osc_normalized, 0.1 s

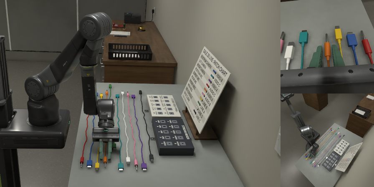R 361 -319 878, 0 -79 -62, -100 0 0, 22. Base. Camera 369 -1478 1664, 9 91 -39, 100 -8 6

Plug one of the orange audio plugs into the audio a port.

[-0.002, -0.001, -0.004, 0.001, 0.001, 0.006, 0.61, 0.000, 0.000, 0.000]
